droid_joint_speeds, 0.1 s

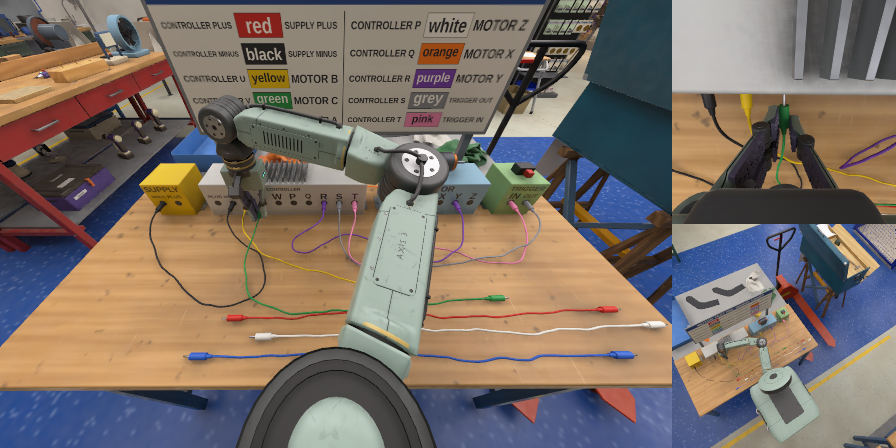R joints 27 103 -80 100 103 -97 75, 680 211 63, 3 0 -100, 1 -100 0, 12. Torso joints 588. Base. Head 0 46. Camera 236 0 478, 69 0 -72, 0 -100 0

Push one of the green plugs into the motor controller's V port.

[-0.06, -0.02, -0.03, -0.16, -0.04, -0.02, -0.11, 1.00, 0.000, 0.000, 0.000, 0.00, 0.00, 0.00]
